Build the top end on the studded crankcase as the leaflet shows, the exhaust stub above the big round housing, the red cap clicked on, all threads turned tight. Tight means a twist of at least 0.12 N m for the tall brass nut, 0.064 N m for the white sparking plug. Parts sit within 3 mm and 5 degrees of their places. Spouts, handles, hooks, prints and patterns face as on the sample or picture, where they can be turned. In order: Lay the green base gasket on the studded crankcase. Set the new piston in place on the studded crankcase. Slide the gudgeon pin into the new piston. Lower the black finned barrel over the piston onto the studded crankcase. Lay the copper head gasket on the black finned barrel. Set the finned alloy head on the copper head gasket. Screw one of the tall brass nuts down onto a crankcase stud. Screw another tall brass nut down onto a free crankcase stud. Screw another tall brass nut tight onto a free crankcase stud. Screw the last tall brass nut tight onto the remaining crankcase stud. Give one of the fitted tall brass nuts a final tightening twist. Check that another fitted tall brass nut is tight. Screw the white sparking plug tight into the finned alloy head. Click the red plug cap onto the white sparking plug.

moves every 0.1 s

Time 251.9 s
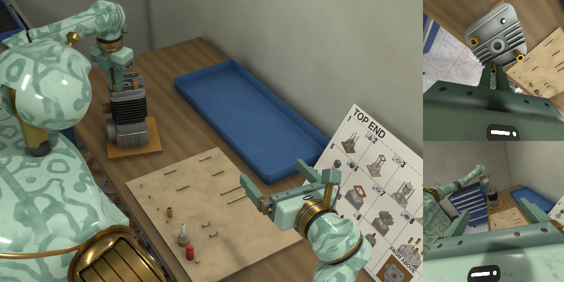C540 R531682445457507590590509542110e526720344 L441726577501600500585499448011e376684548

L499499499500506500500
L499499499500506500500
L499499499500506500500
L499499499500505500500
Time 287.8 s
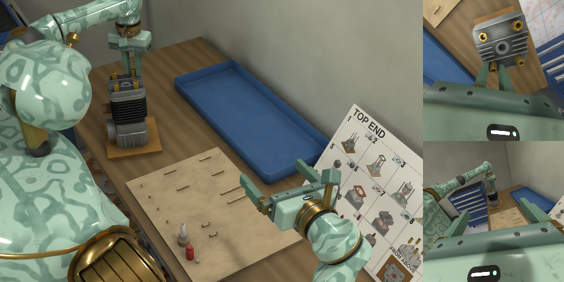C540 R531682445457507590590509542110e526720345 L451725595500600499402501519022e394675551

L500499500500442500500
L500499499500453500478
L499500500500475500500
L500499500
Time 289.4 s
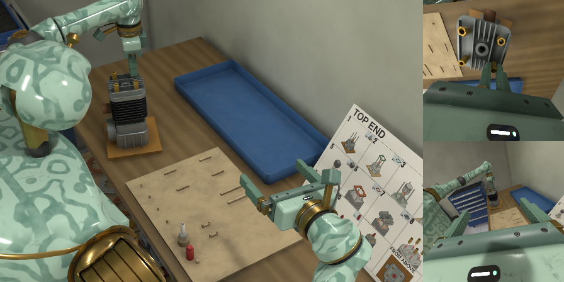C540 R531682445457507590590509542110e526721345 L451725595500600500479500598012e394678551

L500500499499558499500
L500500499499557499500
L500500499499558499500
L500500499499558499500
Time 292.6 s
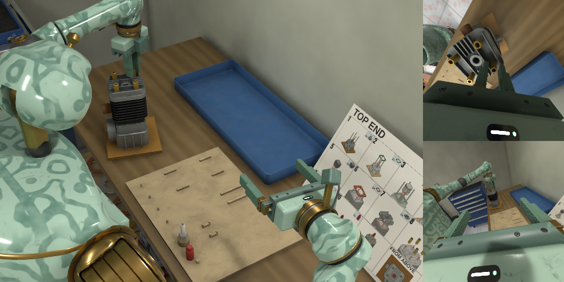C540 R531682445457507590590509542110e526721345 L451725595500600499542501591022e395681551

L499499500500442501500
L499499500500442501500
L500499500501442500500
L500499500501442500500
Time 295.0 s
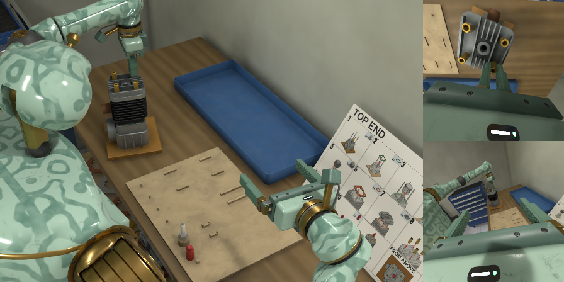C540 R531682445457507590590509542110e527721345 L451725595500600500478499598012e394678551

L500500499498558500500
L500500499498558500500
L500500499498558500500
L500500499498557500500
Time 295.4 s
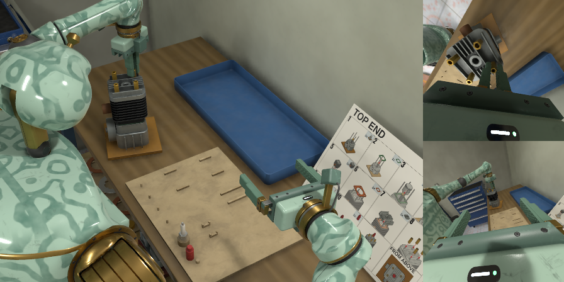C540 R531682445457507590590509542110e527721345 L451725595500600501560499580012e395681551

L500500499498558500500
L500500499498558500500
L500500499498558500500
L499500499498558501500e504503499
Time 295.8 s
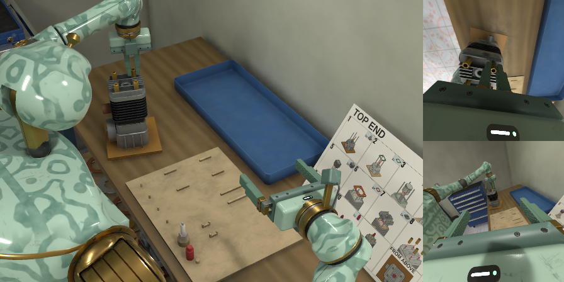C540 R531682445457507590590509542110e527721345 L451725595501600501600499508012e395685551

L499500499498559501500
L499500499499558501500
L499500499499558501500
L499500499499556501500
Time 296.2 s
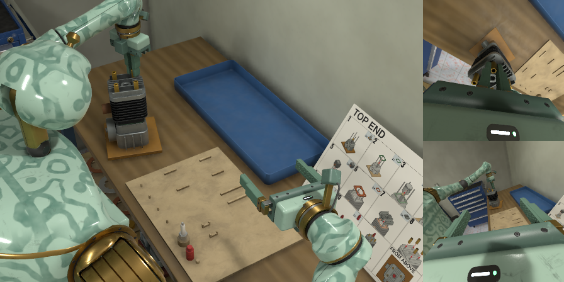C540 R531682445457507590590509542110e526720344 L451725595501600500571499430012e396687550

L499500499499537501500
L499500499499515501500
hold
hold
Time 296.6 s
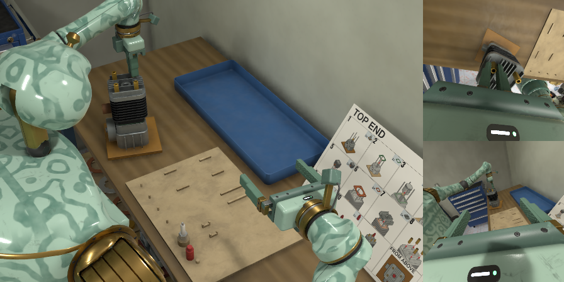C540 R531682445457507590590509542110e526720344 L451725595501600500544500410012e397688550

L499500499499499501510
hold
hold
hold
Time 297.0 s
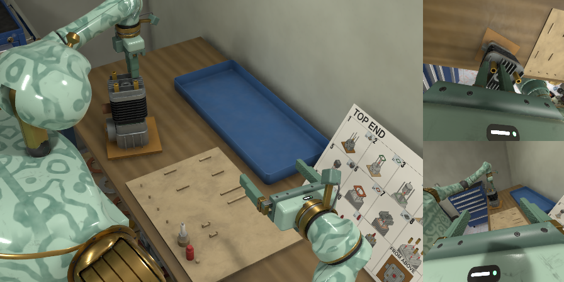C540 R531682445457507590590509542110e526720345 L451725595501600500545499411022e397688550

L500500500500498501500
L500500500500479501500
L499499500500456501500
L499499500501444500500
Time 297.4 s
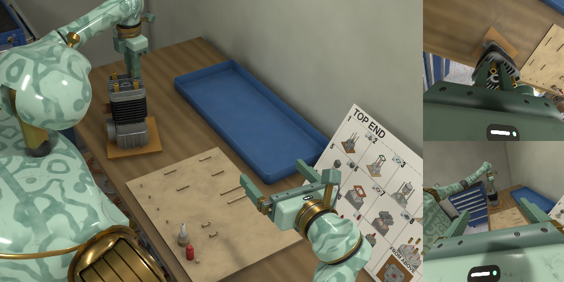C540 R531682445457507590590509542110e526720344 L451725595500600499570500429022e397687550

L500499499501442500500
L500499499500443500500
L500499499500442500500
L500499500500442501500
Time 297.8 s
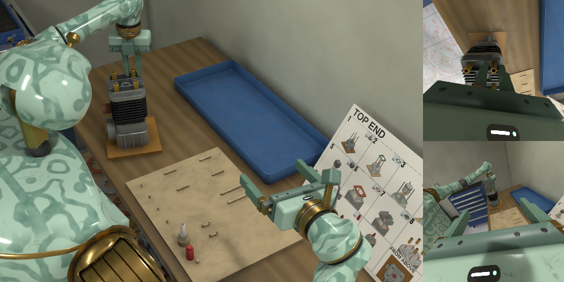C540 R531682445457507590590509542110e526720344 L451725595500600499600500495022e396684551

L500499500501442501500
L500499500501442500500
L500500499500441500500
L500499499500442500500
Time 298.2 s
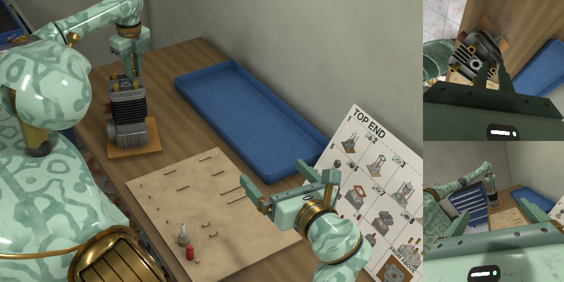C540 R531682445457507590590509542110e526720344 L451725595500600499561500580022e395681551

L500499500500442501500
L500499500501442501500
L499500500501442500500
L499500500500442500500
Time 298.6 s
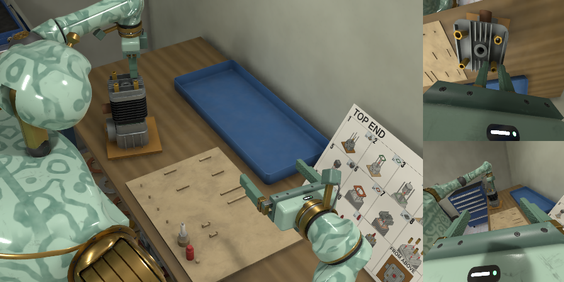C540 R531682445457507590590509542110e526720344 L451725595500600500479500598022e395679551

L499499500500442500500
L500499500500442500500
L500499499501442500500e499490501
L500499499500442501500
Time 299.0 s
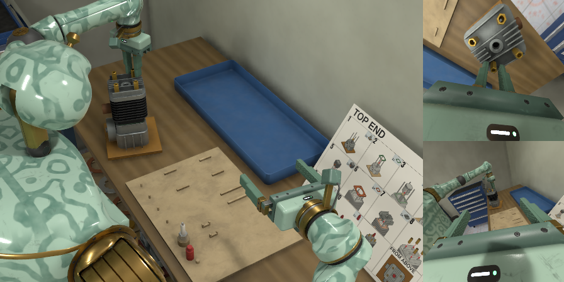C540 R531682445457507590590509542110e526720345 L451725595500600499412500548022e394676551

L499499500500443500500
L499500500501442500500
L499499500501444500477
L500499499500463500500
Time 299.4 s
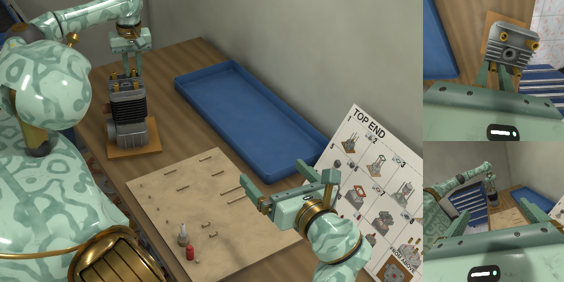C540 R531682445457507590590509542110e526720345 L451725595500600499406499467017e394673551

L500499500500486500500
hold
L500499500500503500500
L500499499500522500500
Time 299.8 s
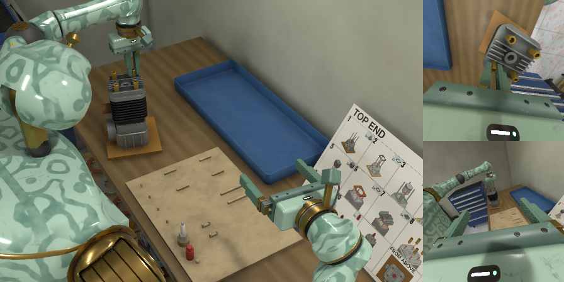C540 R531682445457507590590509542110e526720345 L451725595500600499410499456011e394673551

L500500499499544500500
L500500499499556500500
L500500499499558500500
L500500499499558500500
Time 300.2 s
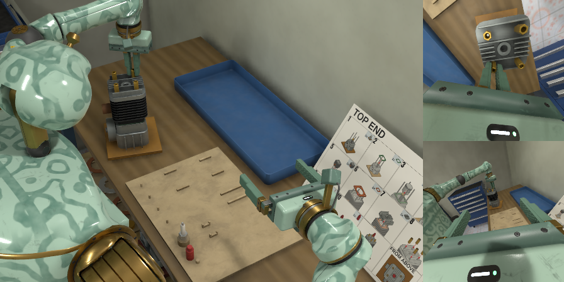C540 R531682445457507590590509542110e526720345 L451725595500600500402500518011e394675551

L500500499499558500500
L500500499499557500500
L500500499498558500500e503503500
L500500499498558500500
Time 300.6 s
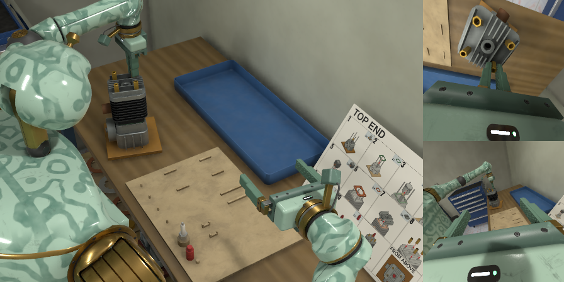C540 R531682445457507590590509542110e526720345 L451725595500600500458500591011e394678551

L500500499498558500500
L500500499499559500500
L500500499499558500500
L500500499499558500500
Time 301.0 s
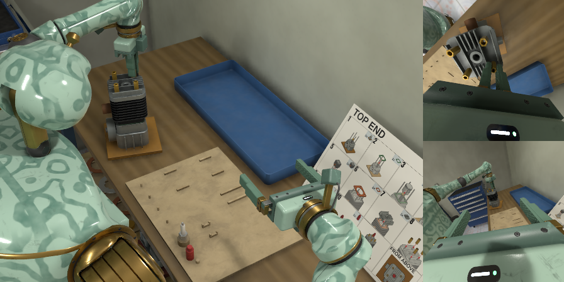C540 R531682445457507590590509542110e526720344 L451725595500600500541500591011e394680551

L499500499499558500500
L499500499498558500500
L499500499498558501500
L500500499499558501500
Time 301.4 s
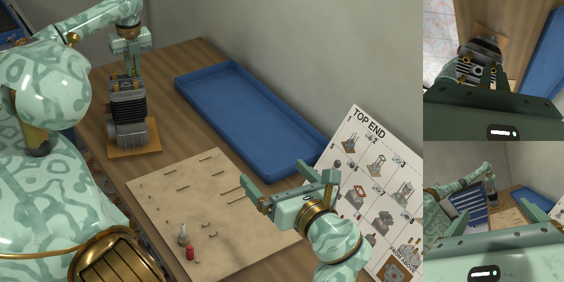C540 R531682445457507590590509542110e526720344 L451725595500600501596499528011e395684551

L500500499498558501500
L499500499498558501500
L499500499499558501500
L499500499499558501500
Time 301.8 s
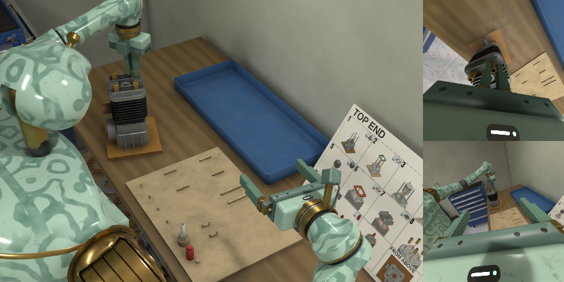C540 R531682445457507590590509542110e526720344 L451725595501600501585500447011e396687550

L500500499499556501500e505503500
L500500499499536501500
L500500499499514501500
hold
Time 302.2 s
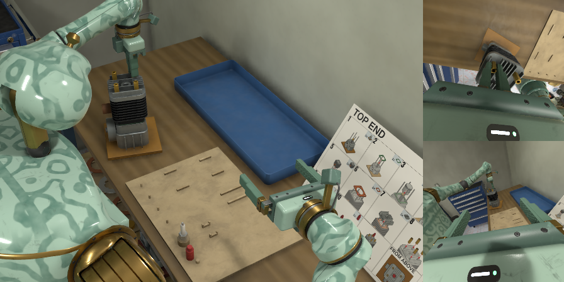C540 R531682445457507590590509542110e526721345 L451725595501600500545500411011e396688550

L500500499499501501500
hold
L500500499499500501511
hold
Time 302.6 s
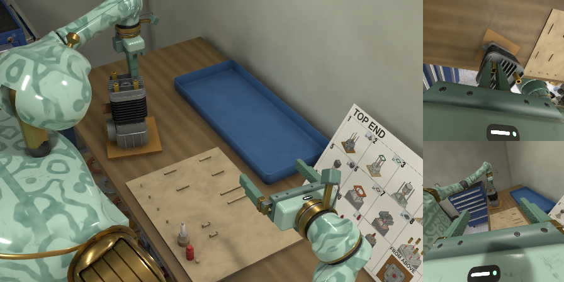C540 R531682445457507590590509542110e526720345 L451725595501600500545500411022e397688550

hold
L499500500
L499500500500498501500
L499499500500479501500
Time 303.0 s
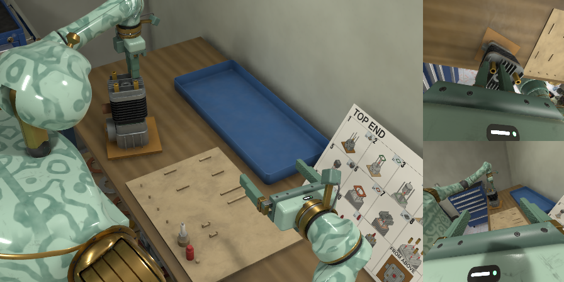C540 R531682445457507590590509542110e526720344 L451725595500600500549500413022e397688550

L499499500500457500500
L499499500500446500500
L499499500500444501500
L500499500501443501500
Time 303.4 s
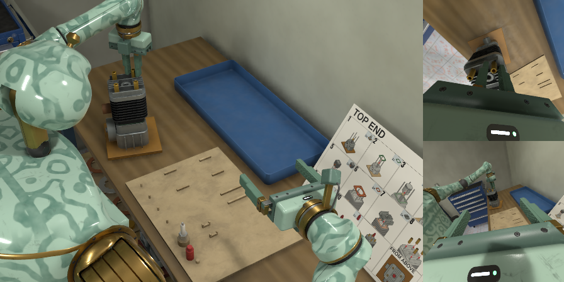C540 R531682445457507590590509542110e526720345 L451725595499600499596500473022e397685550

L500500499501444501500
L500499499501444500500
L499499500501444500500
L500499500500443500500
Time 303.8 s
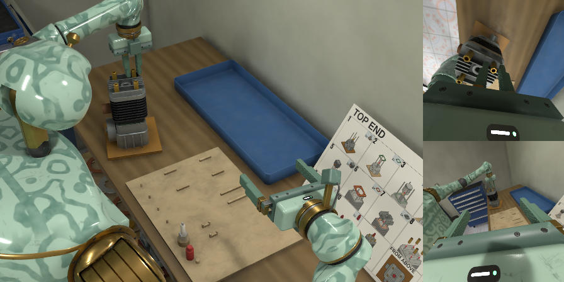C540 R531682445457507590590509542110e526720345 L451725595500600500585501553022e395682551

L500500500500443501500
L500499500500444501500
L500499499501444501500
L499499499501443500500
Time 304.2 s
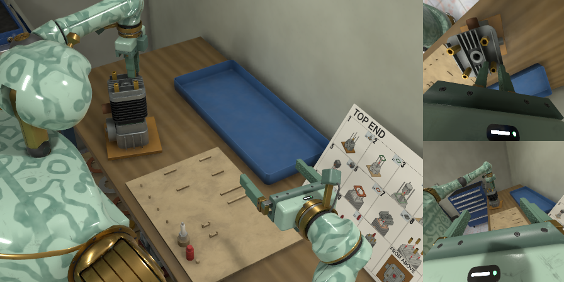C540 R531682445457507590590509542110e526721345 L451725595499600499518501598022e395680551

L500500500501443500500
L500500500500443500500
L500499500500443501500
L499499500500443501500
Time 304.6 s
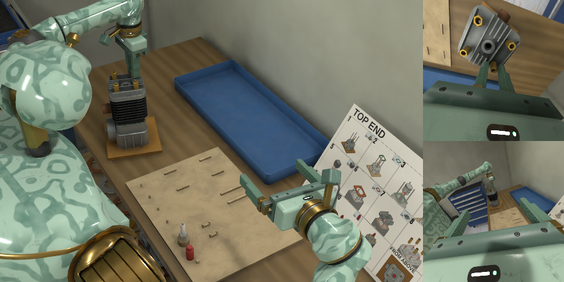C540 R531682445457507590590509542110e526721345 L451726595499600499447500585022e395678551

L499499500501444500500
L499500500501444500500
L500499500501446500478e499491500
L500499499500464500500
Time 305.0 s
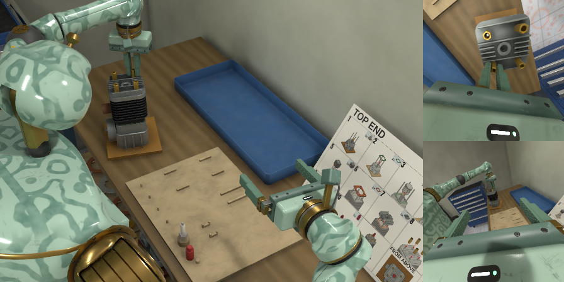C540 R531682445457507590590509542110e526720345 L451726595499600499401499512012e395675551

L500499499500486500500
L500499499
L500499499500503500500
L500499499500521500500
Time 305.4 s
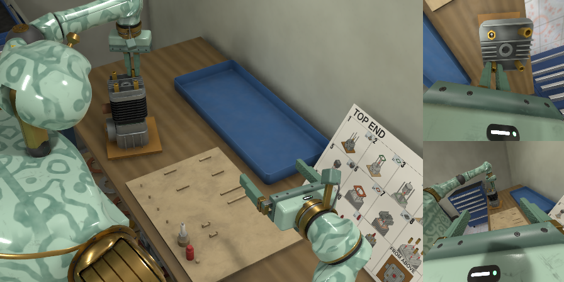C540 R531682445457507590590509542110e526720345 L451726595500600499401500511011e394674551

L500499499499543500500
L500499499499555500500
L500499499499557500500
L499499499499557500500
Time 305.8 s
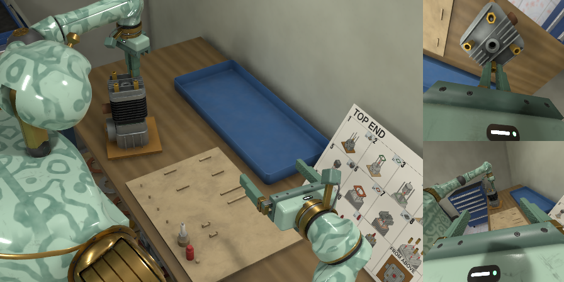C540 R531682445457507590590509542110e526720345 L451726595499600500437499578011e395677551

L499499499498556500500
L499499499498543500500
L499499499500493500500
hold
